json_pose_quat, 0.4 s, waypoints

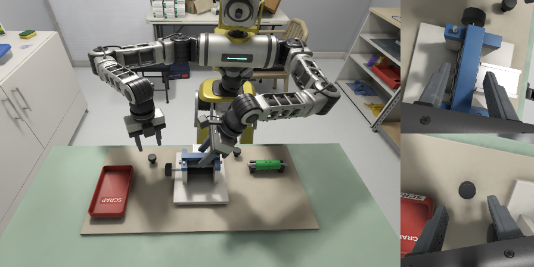R 435 -291 943, 0 -1 -100, -46 89 -1, 52. L 490 -115 964, 3 -50 -87, -100 -6 0, 44. Camera 931 -114 1498, -71 -2 -71, -4 100 2
{"right": {"position": [0.435, -0.291, 0.943], "rotation": [0.000, 0.238, -0.971, 0.004], "gripper": 0.052}, "left": {"position": [0.490, -0.115, 0.964], "rotation": [0.178, 0.704, -0.661, 0.187], "gripper": 0.044}}

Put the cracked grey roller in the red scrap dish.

{"right": {"rotation": [0.000, 0.239, -0.971, 0.003]}, "left": {"position": [0.490, -0.115, 0.967], "gripper": 0.000}}
